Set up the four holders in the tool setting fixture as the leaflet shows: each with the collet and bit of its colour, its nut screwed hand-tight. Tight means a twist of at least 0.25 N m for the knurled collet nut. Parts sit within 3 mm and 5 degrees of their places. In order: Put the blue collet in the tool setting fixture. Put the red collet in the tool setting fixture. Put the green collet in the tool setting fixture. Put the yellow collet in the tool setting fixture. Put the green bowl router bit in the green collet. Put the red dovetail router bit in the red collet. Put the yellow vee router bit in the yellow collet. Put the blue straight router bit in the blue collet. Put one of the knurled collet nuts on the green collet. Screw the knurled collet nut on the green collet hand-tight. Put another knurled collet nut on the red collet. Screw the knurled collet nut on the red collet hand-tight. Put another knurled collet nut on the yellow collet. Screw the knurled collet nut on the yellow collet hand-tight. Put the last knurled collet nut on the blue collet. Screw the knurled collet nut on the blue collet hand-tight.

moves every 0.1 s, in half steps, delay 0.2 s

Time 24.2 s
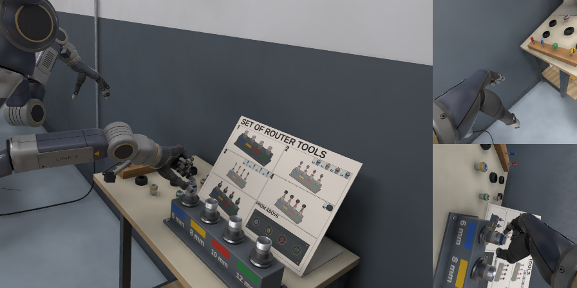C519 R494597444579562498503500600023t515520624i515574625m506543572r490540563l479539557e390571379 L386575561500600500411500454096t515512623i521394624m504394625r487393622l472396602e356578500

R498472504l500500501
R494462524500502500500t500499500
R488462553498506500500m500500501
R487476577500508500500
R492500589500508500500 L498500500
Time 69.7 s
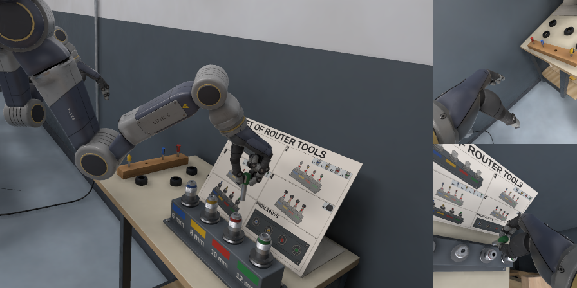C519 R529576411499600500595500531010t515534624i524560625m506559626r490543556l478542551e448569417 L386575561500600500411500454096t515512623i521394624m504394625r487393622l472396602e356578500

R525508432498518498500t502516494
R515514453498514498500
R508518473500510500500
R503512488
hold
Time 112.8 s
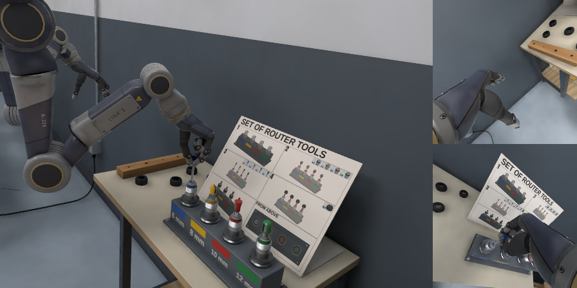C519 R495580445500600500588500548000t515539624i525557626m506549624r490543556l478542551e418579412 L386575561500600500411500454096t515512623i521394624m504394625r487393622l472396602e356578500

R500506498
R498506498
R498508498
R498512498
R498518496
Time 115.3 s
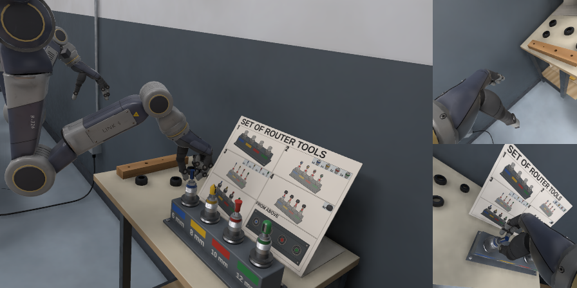C519 R495590444500600500588500548024t514529624i524568625m506568624r490540559l478540554e411579408 L386575561500600500411500454096t515512623i521394624m504394625r487393622l472396602e356578500

Ri500499500r500500502l500499504
Rm500498500r500500502
Rr500500502
Rr500500502
R498486498r500500502
R498466498r500500502
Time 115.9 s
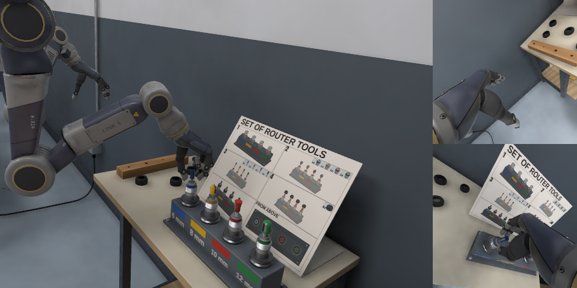C519 R495590444500600500588500548024t515528624i524567625m507567625r490540564l478539559e411579408 L386575561500600500411500454096t515512623i521394624m504394625r487393622l472396602e356578500

R493464517500496500500t500490501i500509500m500509500
R483480549500486500500t500484501i500516500m500516500
R477502578500478500500
R476528590500474500500i500507500
R476546592500474500500
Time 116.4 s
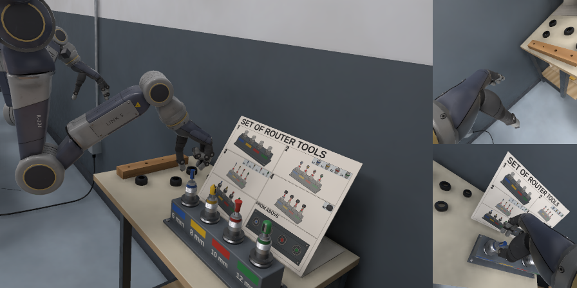C519 R493584449500600500585500552041t514519625i524575625m507575626r490540566l478539559e415579411 L386575561500600500411500454096t515512623i521394624m504394625r487393622l472396602e356578500

R474554590500476500500
R476556590502478500500
R476558588502478500500
R476558586502478498500
R476560588502478498500
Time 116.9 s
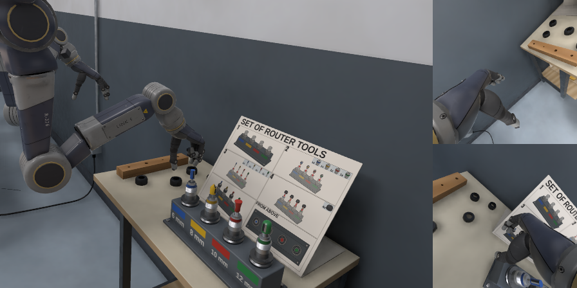C519 R486598477500600500570501572055t514512625i524582625m507582625r490540566l478539559e416579412 L386575561500600500411500454096t515512623i521394624m504394625r487393622l472396602e356578500

R477556582502478500500
R481548569502482500500e512496529
R486538555502488500500
R489528543500492500500
R492518525
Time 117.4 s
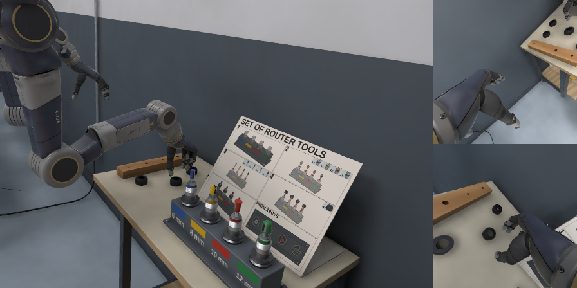C519 R481612497500600500556501583055t514512625i524582625m507582625r490540566l478539559e419578417 L386575561500600500411500454096t515512623i521394624m504394625r487393622l472396602e356578500

R497506508502498498500
hold
R500498498
hold
R500504498
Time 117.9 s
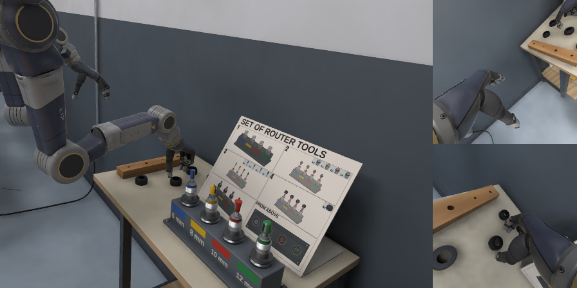C519 R479616504500600500552500585055t514512625i524582625m507582625r490540566l478539559e421578420 L386575561500600500411500454096t515512623i521394624m504394625r487393622l472396602e356578500

R500514498
R498524498
R498528498
R498528498
R500524498
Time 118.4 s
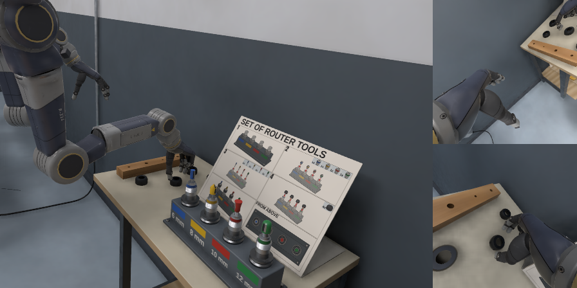C519 R479620504500600500552500585055t514512625i524582625m507582625r490540566l478539559e420578419 L386575561500600500411500454096t515512623i521394624m504394625r487393622l472396602e356578500

R500518498
hold
hold
Rt501506500i500496500m500496500
Rt501507500i500495500m500495500
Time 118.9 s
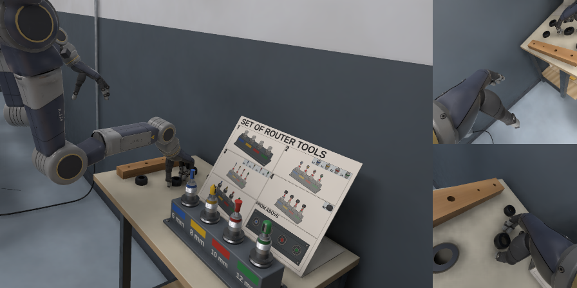C519 R479625504500600500552500585055t514512625i524582625m507582625r490540566l478539559e420578419 L386575561500600500411500454096t515512623i521394624m504394625r487393622l472396602e356578500

Ri500495500m500495500
Rt500505500i500495500m500495500
Rt500505500i500495500m500495500
Ri500495500m500495500
Rt500499500i500495500m500495500
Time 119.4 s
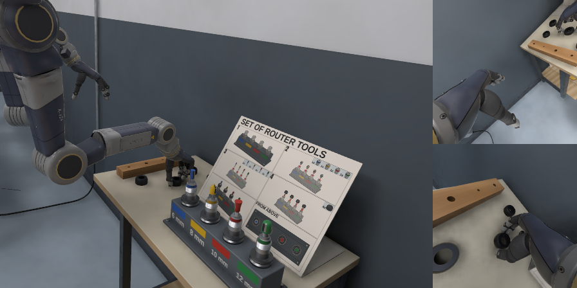C519 R479625504500600500552500585041t515519625i524575625m507576625r490540566l478539559e420578419 L386575561500600500411500454096t515512623i521394624m504394625r487393622l472396602e356578500

Rt500504499i500499500m500498500
Rt500512497i499497499m500497498r500500498l501501499
Rt501519496i499495499m500495498r500500497l501501497
Rt501519495i499492498m499492497r500500497
Rt502517496i499491498r500500497l501500497
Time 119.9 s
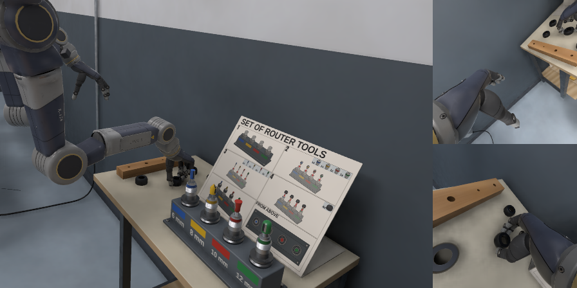C519 R479625504500600500552500585035t515523624i524573625m507573625r490540564l479539558e420578419 L386575561500600500411500454096t515512623i521394624m504394625r487393622l472396602e356578500

Ri499490498m500491497r500500497
Rr500500497l500500498
Rm500491498r500500497l500500498
hold
Rt501517496r500501497l500501498
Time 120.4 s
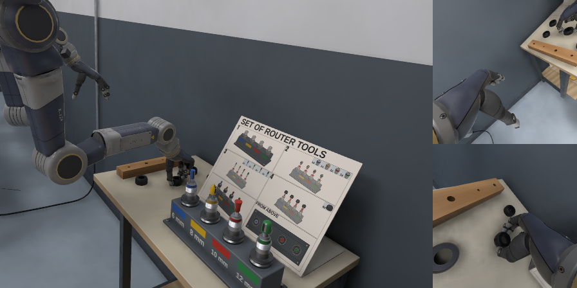C519 R479625504500600500552500585034t516523624i524573625m506573625r490540560l479540554e420578419 L386575561500600500411500454096t515512623i521394624m504394625r487393622l472396602e356578500

R500496498
R500480496
R503458490r499501499l500501499
R514442469500494500500
R527434448500488500500
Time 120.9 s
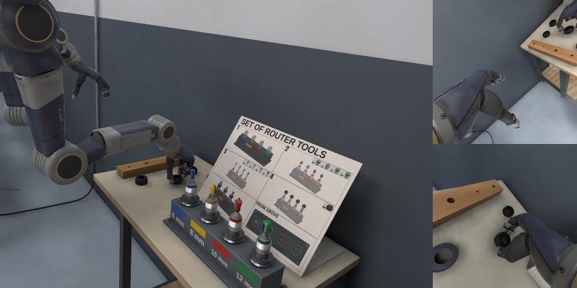C519 R480621503500600500552500585034t516523624i524573625m506572625r490541557l478541552e420578419 L386575561500600500411500454096t515512623i521394624m504394625r487393622l472396602e356578500

R536434433500488502500r500502499
R543438425500488502500
R549442421500488500500
R551446422500488500500
R553448422500488500500
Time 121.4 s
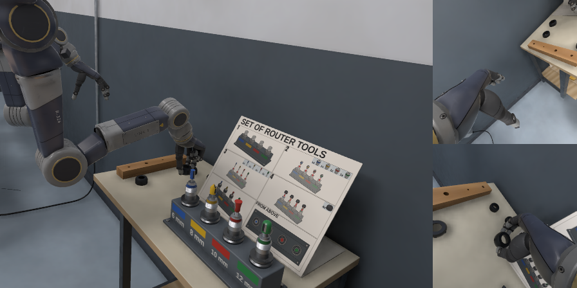C519 R490604486500600500543500590034t516523624i524573625m506572625r490543556l478541551e422578418 L386575561500600500411500454096t515512623i521394624m504394625r487393622l472396602e356578500

R555450420498488500500
R555454420498488500500
R555456420500490502500
R555458418500490502500
R552460414500488500500
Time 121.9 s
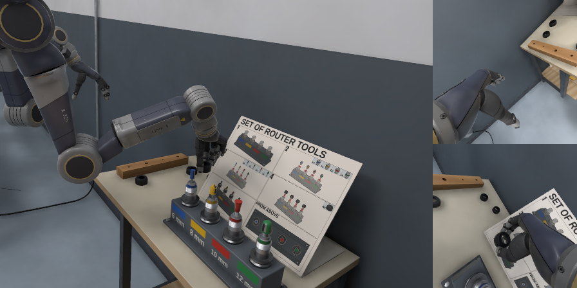C519 R505591464500600500533500595034t516523624i524573625m506572625r490543556l478541551e434575420 L386575561500600500411500454096t515512623i521394624m504394625r487393622l472396602e356578500

R550462412500488500500
R550464412500490500500
R548468411498490500500
R544470407498490500500t500517496
R540474405500490500500
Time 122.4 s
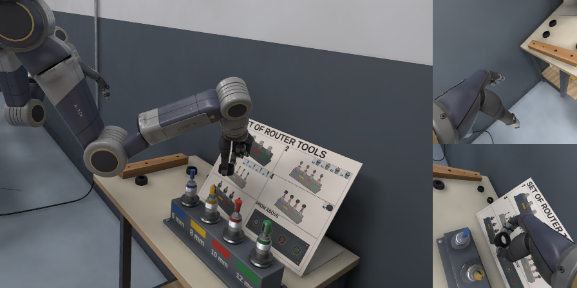C519 R520581440500600500522500597034t516523624i524573625m506572625r490543556l478541551e451567417 L386575561500600500411500454096t515512623i521394624m504394625r487393622l472396602e356578500

R538478403500488500500
R535484401500488500500
R533488402500488500500
R529496402498488498500
R528504404498490498500
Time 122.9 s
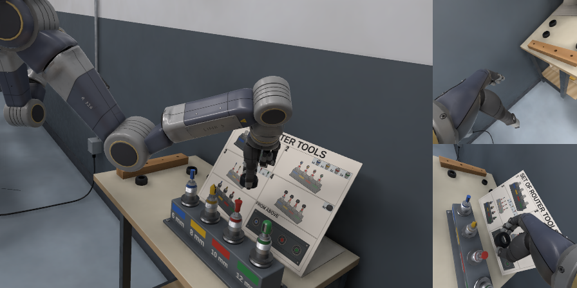C519 R530577413500600501511499599034t515523624i524573625m506572625r490543556l478541551e466557405 L386575561500600500411500454096t515512623i521394624m504394625r487393622l472396602e356578500

R522510416500490500500
R516512435500490500500
R509518457498492498500
R504522474498494498500
R501514488
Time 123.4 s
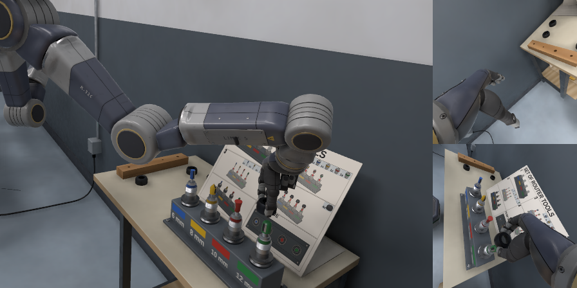C519 R537580393500600500502500600034t515523624i524573625m506572625r490543556l478541551e472547393 L386575561500600500411500454096t515512623i521394624m504394625r487393622l472396602e356578500

hold
hold
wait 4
R496496502
hold
hold
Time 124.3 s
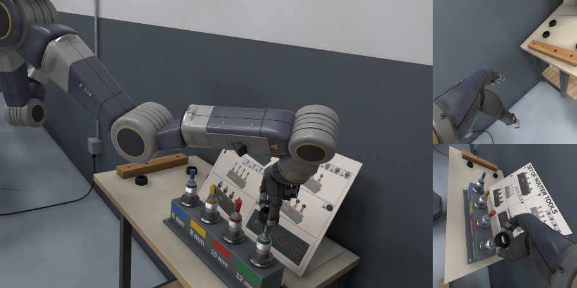C519 R537582391500600500501500600034t515523624i524573625m506572625r490543556l478541551e472546392 L386575561500600500411500454096t515512623i521394624m504394625r487393622l472396602e356578500

hold
R496510500
R496524500
R496534500
R496536500
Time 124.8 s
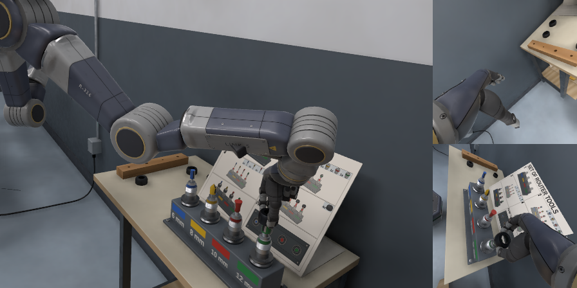C519 R537585392500600500501500600034t515523624i524573625m506572625r490543556l478541551e472547392 L386575561500600500411500454096t515512623i521394624m504394625r487393622l472396602e356578500

R496534500t502516496m500491497
R498528500
R498522500
R496516502
R496508502
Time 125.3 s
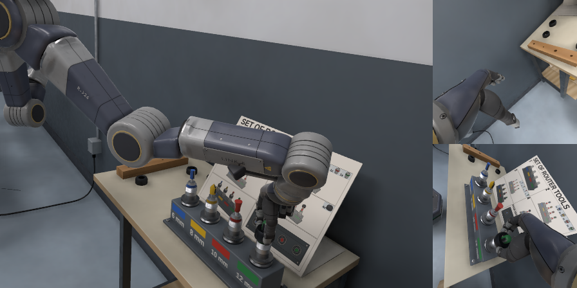C519 R537594392500600500500500600034t515523624i524572625m506572625r490543556l478541551e470549392 L386575561500600500411500454096t515512623i521394624m504394625r487393622l472396602e356578500

hold
hold
hold
R496498502500542500500
R496498502500584500500t502516497i499493499m500494498e447570546
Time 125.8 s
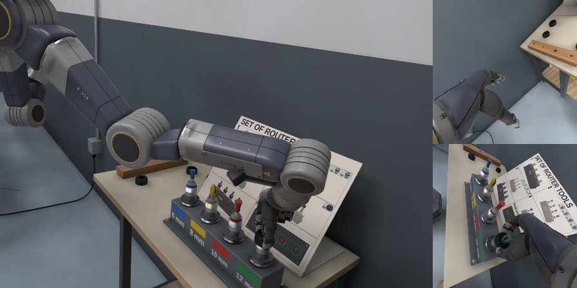C519 R537596392500600500501500600034t515522624i524571625m506571625r490543556l478541551e470549392 L386575561500600500411500454096t515512623i521394624m504394625r487393622l472396602e356578500

R496498502500600498500
R496498502500606500500i499494499
R496498502500610500500
R498498502500610500500
R498498502498608500500
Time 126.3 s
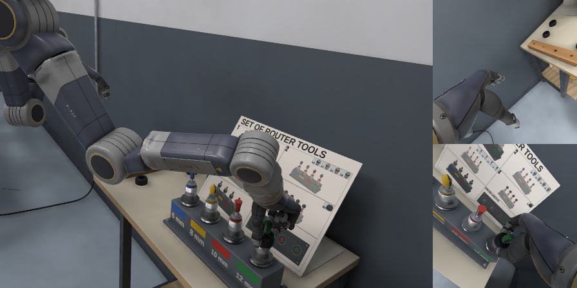C519 R537596392500600500579500561035t514522624i524571625m506572625r490543556l478541551e453567405 L386575561500600500411500454096t515512623i521394624m504394625r487393622l472396602e356578500

R496498500498608500500
R496498500498608498500
R498498500498606498500
R498498500500606500500t503514497i499492498
R498498500500608500500
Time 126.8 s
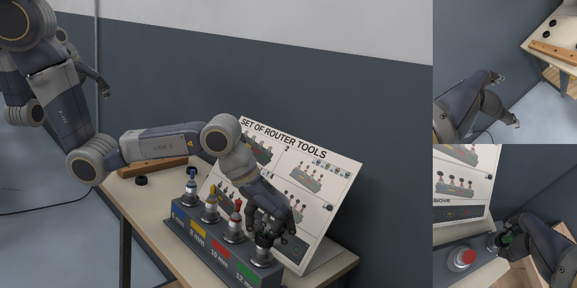C519 R537596392500600500594500465035t515523624i524573625m507573625r490543556l478541551e441573416 L386575561500600500411500454096t515512623i521394624m504394625r487393622l472396602e356578500

R498498500498610500500
R498500500498610502500t502512497
R498498500498610502500t501506499i499497499m500497499
R498498500498608500500t499500500i500501500m500501500
R496498498498576500500t499498500i500502500m500502500
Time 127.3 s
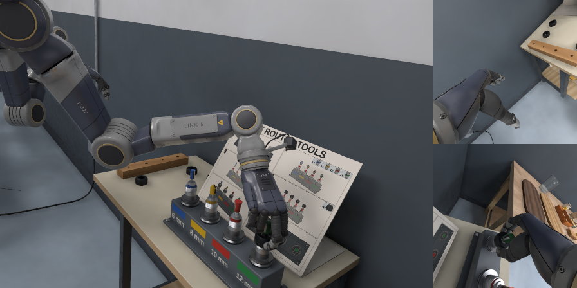C519 R537596392500600501518501402035t516522624i524573625m507572625r490543556l478541551e455563426 L386575561500600500411500454096t515512623i521394624m504394625r487393622l472396602e356578500

R496496498500532500500t500497500i500503500m500503500
R498498498500474500500t501497500i500504500m500504500
R498498498500422500500t501495500r500499502l500499502
R498498500500398500500t500497500r500498506l500499503
R498498500500392500500r500499504l501497504
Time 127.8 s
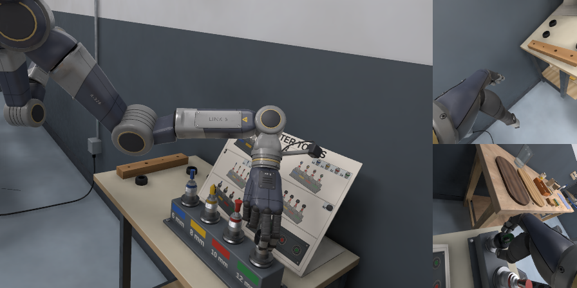C519 R537596392500600500512500401045t515518625i524577625m507577625r490543556l478541552e456561426 L386575561500600500411500454096t515512623i521394624m504394625r487393622l472396602e356578500

R498498500500390500500r500497504l501499505
R498498500502390500500r500498504
R500498500502394498500l500501503
R500500498502396498500l500500502
R498500498502394500500r500501501
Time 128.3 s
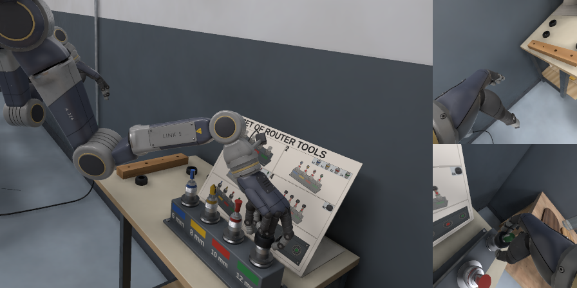C519 R537596392499600500591501458047t515516625i524578625m507578625r490539564l479539558e442572417 L386575561500600500411500454096t515512623i521394624m504394625r487393622l472396602e356578500

R498498498502392498500r500501501
R500496500502392498500r500501501
R500498500502392500500
R500498498502392500500r500500501
R498496498502390500500t500501500
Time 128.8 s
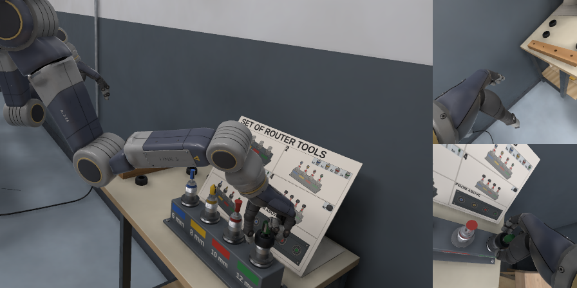C519 R537596392500600499583501555047t515516625i524578625m507578625r490540565l478539559e451568406 L386575561500600500411500454096t515512623i521394624m504394625r487393622l472396602e356578500

R498496498502394500500t500505500i500495501m500496501
R498496498502398500500
R496496498502420500500t500505500i500495500m500495500
R496496498500460500500t499500500i500494500m500494500
Ri500494500m500494500
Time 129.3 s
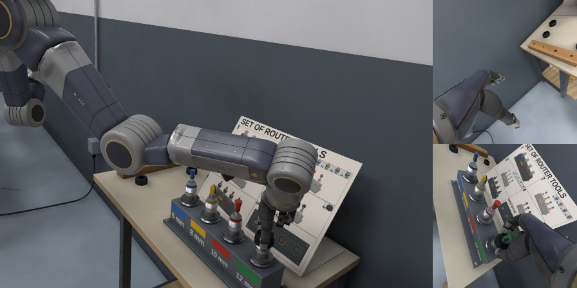C519 R537596392500600500510500599040t516519625i524574626m507574626r490540566l478539559e467554394 L386575561500600500411500454096t515512623i521394624m504394625r487393622l472396602e356578500

Rt499503499i499499499m500499499
Rt500510498i499498499m500498498r500500499l501500499
R498498498500520500500t501516497i499496499m499496498r500500497l501500497
R498498500500558500500t502516497i499493499m499494498
R498496502500588498500m499492498r500500497l501500497
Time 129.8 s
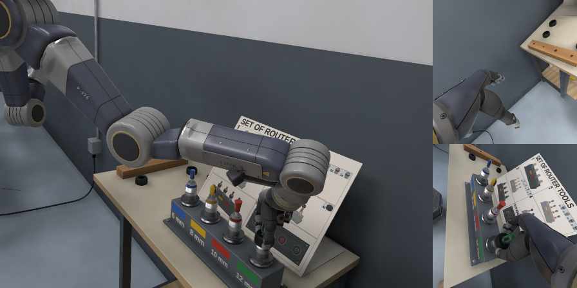C519 R537596392500600500506500600036t515521624i524572625m507572625r490540565l479539558e469550392 L386575561500600500411500454096t515512623i521394624m504394625r487393622l472396602e356578500

R498498502500602498500i499492498m500492498r500500497
R498498502500606500500r500500497l500500498e432562561
R498498500500608500500m500493498r500500497l500500498
R498498500500610500500
R496498500500610500500r500501497l500501498
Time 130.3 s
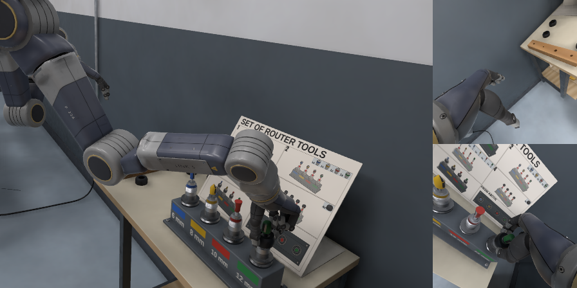C519 R537596392500600500584500554035t515521624i524571625m506571625r490540560l479539554e451568406 L386575561500600500411500454096t515512623i521394624m504394625r487393622l472396602e356578500

R496498500500608500500
R496498500498606500500
R496498500498604500500r500501499l500501499
R498498500498606500500
R498498500500608502500
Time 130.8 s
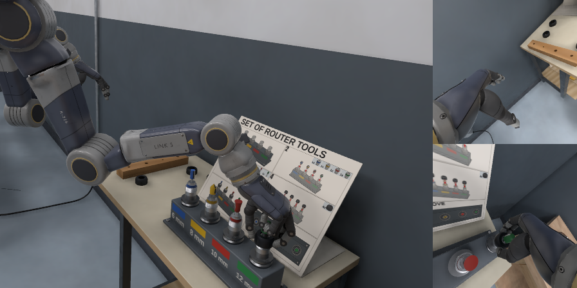C519 R537596392500600500590500457035t516522624i524572625m506572625r490541557l479541552e441573417 L386575561500600500411500454096t515512623i521394624m504394625r487393622l472396602e356578500

R496498500500608502500r499501499l500501499
R496498500498610502500t501509498i499494499m500494498
R496498500498610502500t500503500i500498500m500498500r501500500l500499500
R496496500498598502500t499499500i500501500m500501500r501499501l500499501
R496496500500560500500t499498500i500502500m500503500
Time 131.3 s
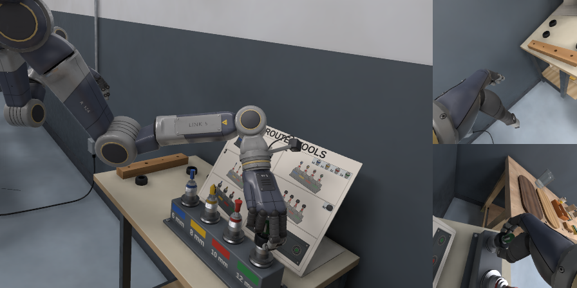C519 R537596392500600500510500401036t516521624i524572625m506572625r490542556l478542551e457561426 L386575561500600500411500454096t515512623i521394624m504394625r487393622l472396602e356578500

R496496500500510500500t500497500i500503500m500504500
R496498498500452500500t500496500i500504500m500504500
R498500500500410500500
R498498500500392500500r499499502l501499503
R498498500500390500500r499499506
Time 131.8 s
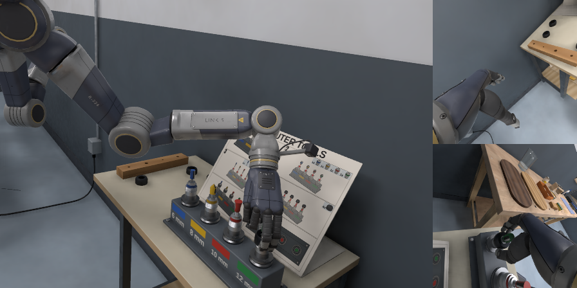C519 R537596392500600500519500402045t515517624i524577625m506577626r491541557l478541552e454563426 L386575561500600500411500454096t515512623i521394624m504394625r487393622l472396602e356578500

R498498500500392500500
R500498500502392500500l500500502
R500498498502394498500r500500502
R500498498502396498500r500500502l500500502
R498500498502394500500r500500502
